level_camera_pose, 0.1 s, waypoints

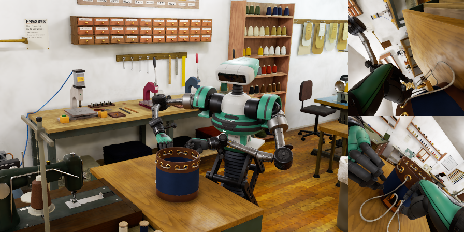R -12 718 1868, 13 95 -30, 38 -33 -87, 8, tips 15 30 125, 15 63 125, 6 44 74, -10 41 66, -21 39 60. L 78 715 1894, -74 33 -58, 62 0 -78, 7, tips 15 -31 124, 16 -63 125, 6 -43 74, -10 -40 66, -22 -39 60. Base. Camera 1708, 0 25 97, 100 -2 0
R497680717513595470538467413008t500500500i500500500m500500500r500500500l500500500 L520679724426533442562500422007t500500500i500500500m500500500r500500500l500500500 B500500500

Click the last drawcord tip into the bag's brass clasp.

R497678718513595471537468413012t500495500i500506501m500500499 L520678725425533442562501421012t500506500i500495500
